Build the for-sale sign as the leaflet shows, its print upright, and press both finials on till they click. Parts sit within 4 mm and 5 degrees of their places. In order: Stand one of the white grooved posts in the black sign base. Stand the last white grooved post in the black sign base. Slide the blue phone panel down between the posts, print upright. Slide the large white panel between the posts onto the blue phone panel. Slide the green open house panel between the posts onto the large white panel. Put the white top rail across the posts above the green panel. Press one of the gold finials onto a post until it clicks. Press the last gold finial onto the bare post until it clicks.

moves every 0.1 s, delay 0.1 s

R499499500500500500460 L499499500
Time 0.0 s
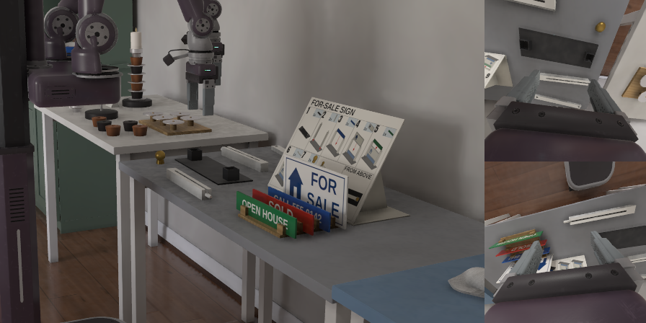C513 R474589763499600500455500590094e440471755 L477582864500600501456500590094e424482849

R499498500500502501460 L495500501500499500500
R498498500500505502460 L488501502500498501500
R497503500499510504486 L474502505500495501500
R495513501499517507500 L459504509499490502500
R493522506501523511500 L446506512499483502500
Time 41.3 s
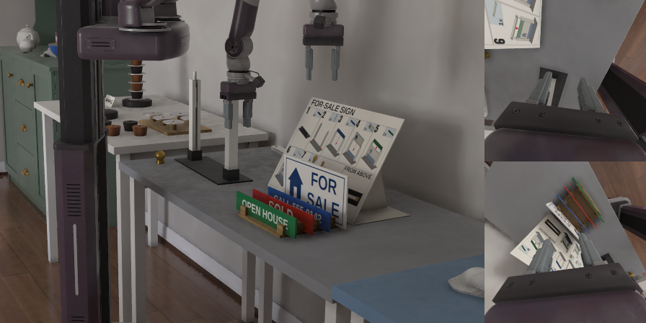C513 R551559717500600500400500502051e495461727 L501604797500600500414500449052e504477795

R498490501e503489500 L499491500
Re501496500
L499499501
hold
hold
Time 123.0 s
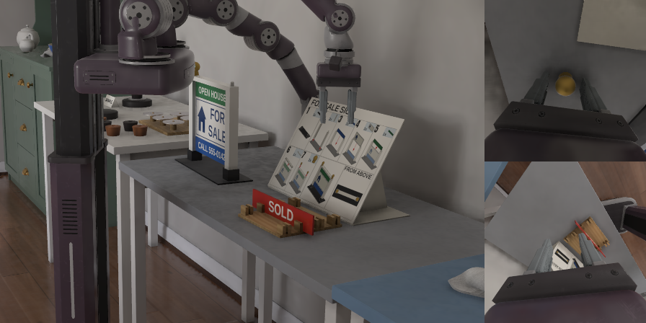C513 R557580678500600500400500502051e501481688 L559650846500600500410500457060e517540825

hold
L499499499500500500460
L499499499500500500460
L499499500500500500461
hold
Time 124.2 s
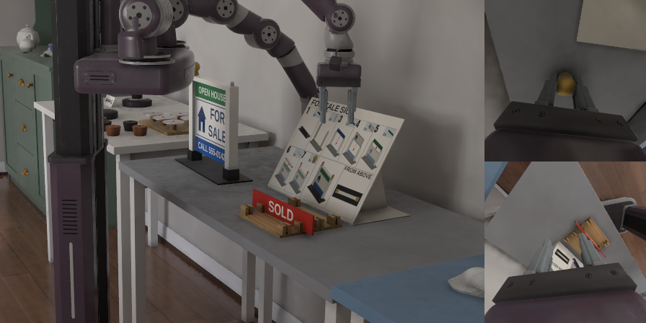C513 R557580678500600500400500502051e501481688 L559648846501600500410501457033e517538826

L498476501
L496466509
L491460518
L483456530
L476454539
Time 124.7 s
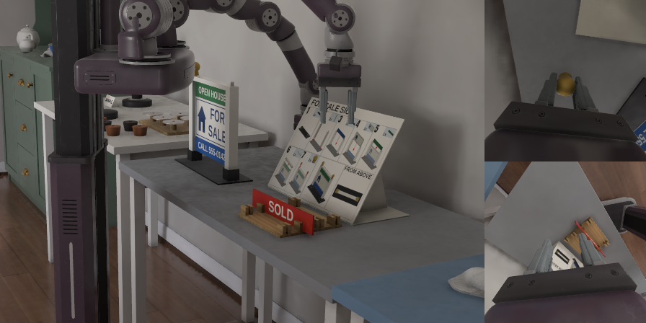C513 R557580678500600500400500502051e501481688 L558635850501600500410501457033e517524828

L469452540
L465450537
L460450529
L456449522
L453449510
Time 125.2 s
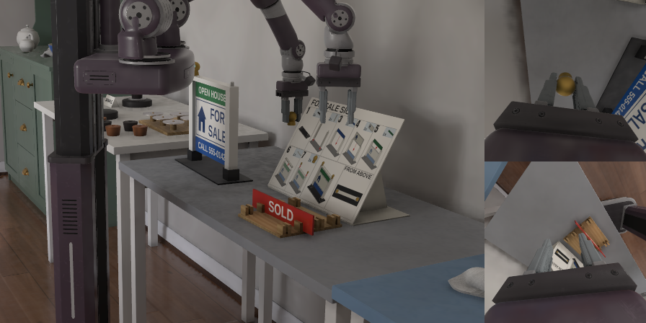C513 R557580678500600500400500502051e501481688 L542610869502600500410502457033e505500839

L451449500
L452452487
L454455477
L456458466
L459462458
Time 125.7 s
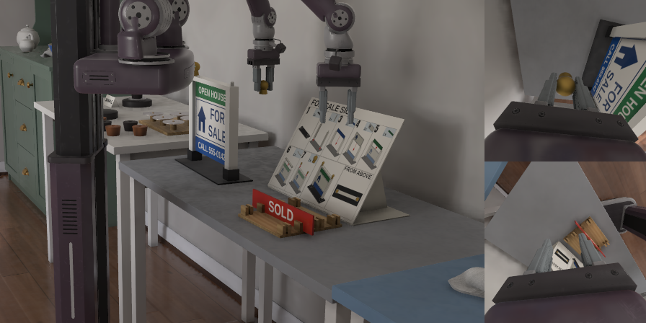C513 R557580678500600500400500502051e501481688 L519585866502600501410502457033e488473834

L462466451
L466469447
L472475448
L478480452
L483486458
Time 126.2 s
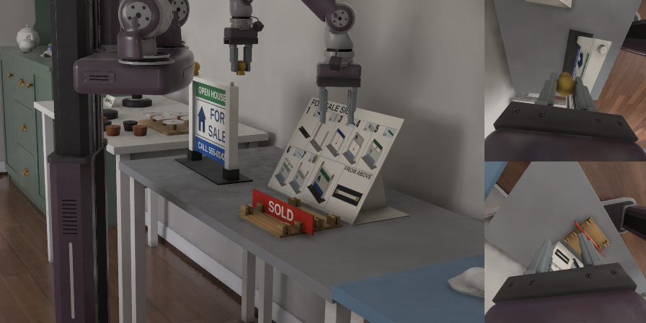C513 R557580678500600500400500502051e501482688 L501568842501600501410502457033e471454813

L487490463
L490497471
L494503480
L497509489
L498511496
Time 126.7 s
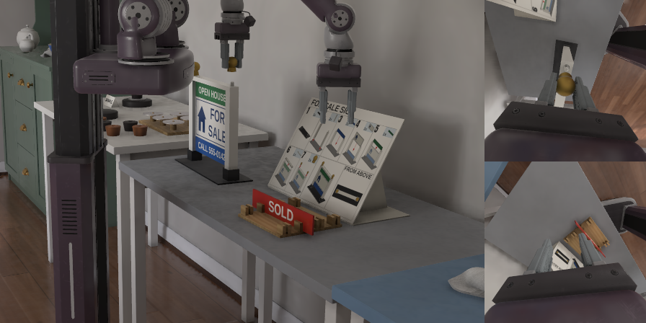C513 R557580678500600500400500502051e501482688 L496565825501600501410501457033e463450802

L499508500
L499504501
L499502500
hold
hold
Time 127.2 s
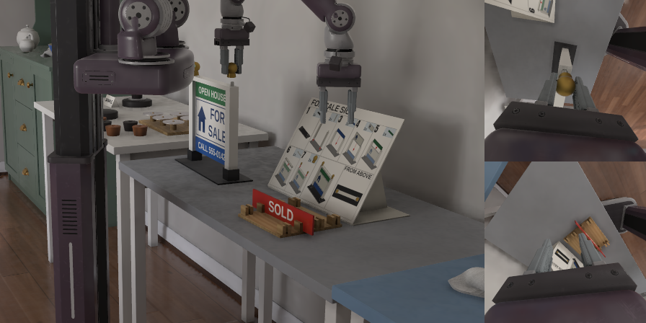C513 R557580678500600500400500502051e501482688 L496569824501600500410500457033e466452804

hold
hold
hold
L498500501
hold
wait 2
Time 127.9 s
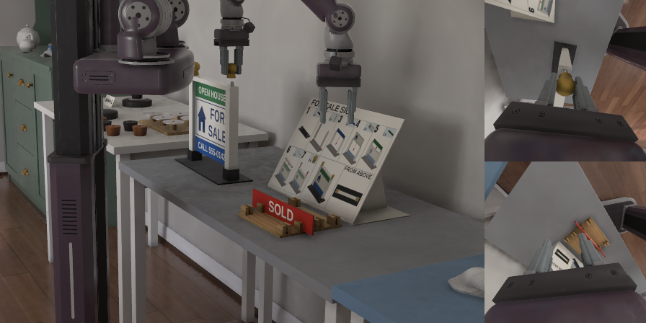C513 R557580678500600500400500502051e501482688 L495569824501600500410500457033e466452804

L500501500
L501504499
L501507499e510502506
Re501500500 L501508500e513502507
L500508500
L500508500
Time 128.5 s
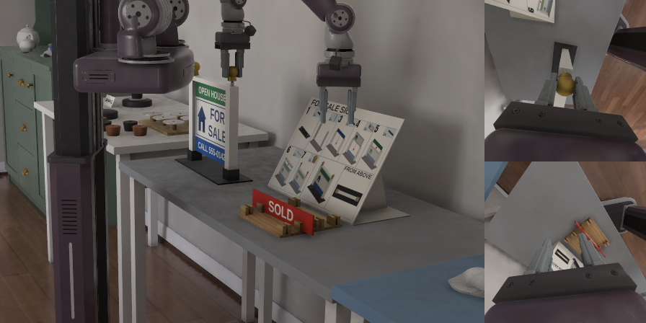C513 R557579678500600500400500502051e501481688 L496572824500600500410500457033e470453806

L499507500
L499506500
hold
hold
hold
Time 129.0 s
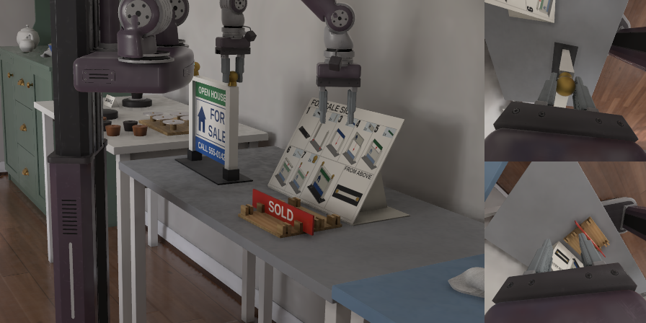C513 R557580678500600500400500502051e501481688 L497575824501600500410501457033e473454808

L499506500
L498511500
hold
L498510500
hold
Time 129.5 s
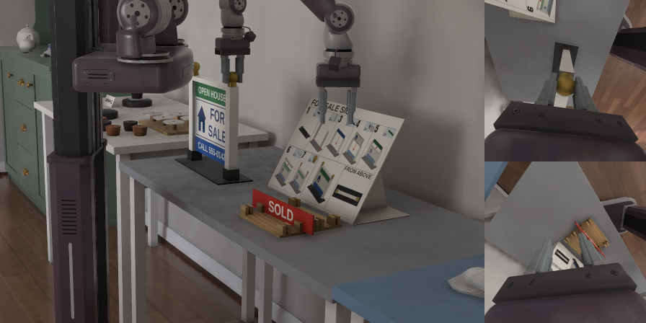C513 R556580678500600500400500502051e501481688 L496576823501600501410501457033e473455808

hold
L499504500
L498498500
L499497500
hold
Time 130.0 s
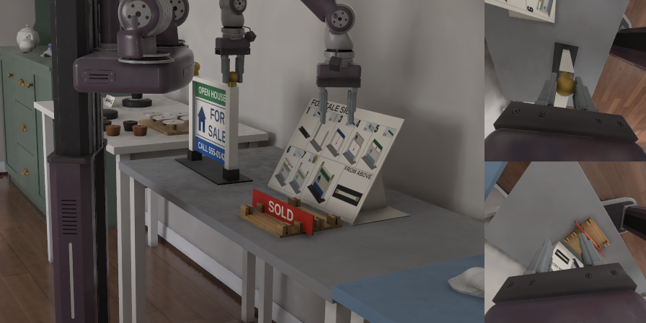C513 R557580678500600500400500502051e501482688 L497576824501600500410501457033e472455808

L498499499
L498501499
L498501500
hold
L499501500
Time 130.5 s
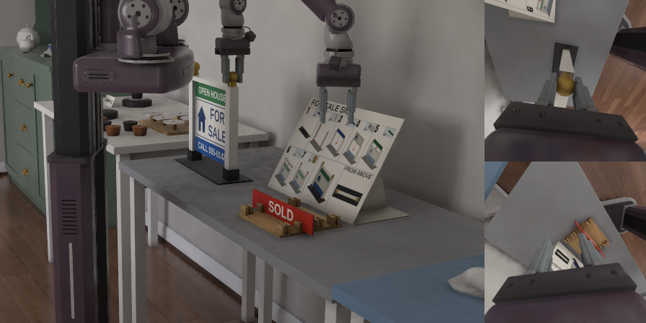C513 R557580678500600500400500502051e501481688 L496576824501600500410501457033e473454808

hold
L499501500500500500527
hold
hold
hold
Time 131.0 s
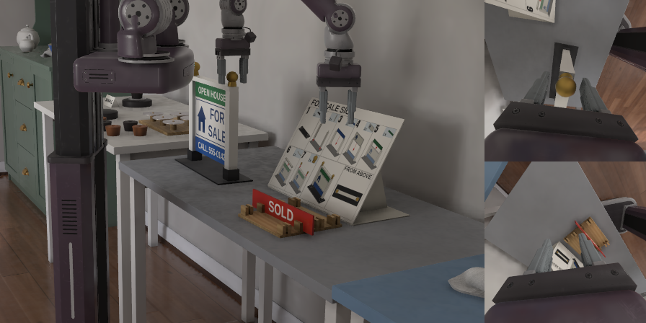C513 R557580678500600500400500502051e501481688 L497576824501600500410501457060e473455808

hold
hold
L499494500
L499487500
L498477500
L498469499
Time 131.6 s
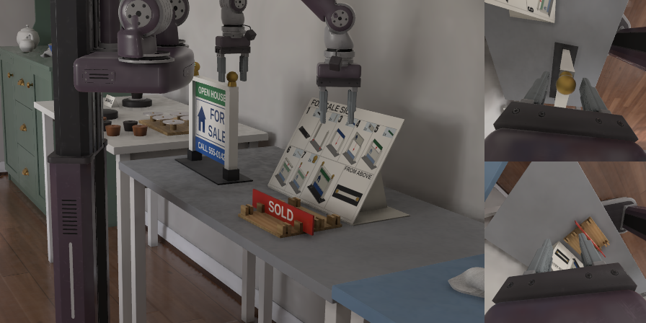C513 R557580678500600500400500502051e501481688 L497574824501600500410501457060e471453807

L499460499
L499454500
L499453500
L499458500
L499469500
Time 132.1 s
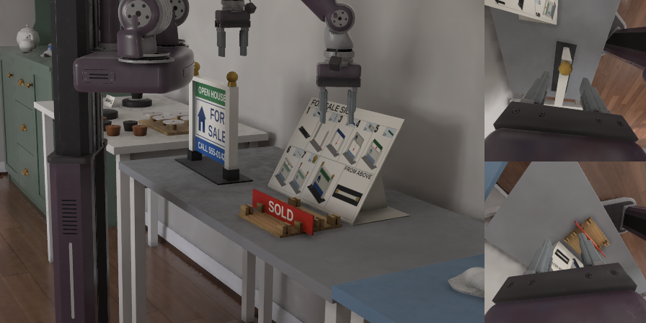C513 R557580678500600500400500502051e501481688 L496553824501600501410501457060e456445797

L499481500
L499491500
hold
hold
hold
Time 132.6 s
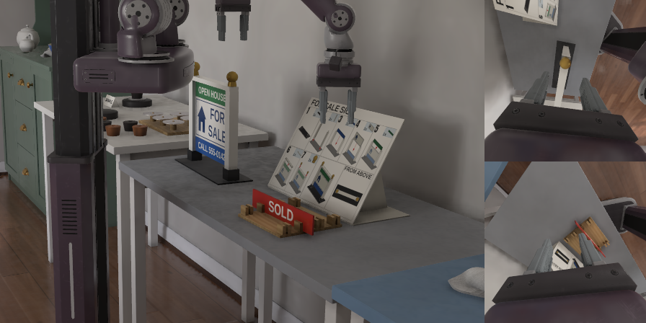C513 R557580678500600500400500502051e501481688 L496544824501600501410501457060e450444793

hold
L499499500
hold
hold
hold
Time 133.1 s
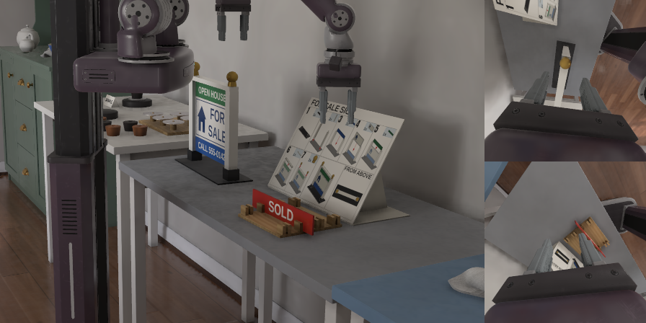C513 R557580678500600500400500502051e501481688 L496544824501600500410501457060e450444793

hold
hold
hold
hold
hold
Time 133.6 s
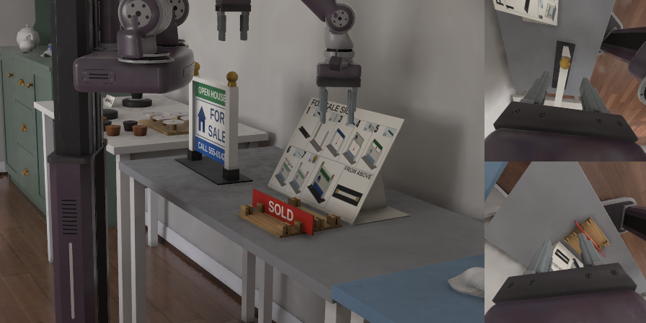C513 R557580678500600500400500502051e501481688 L496544824501600500410501457060e450444793

done
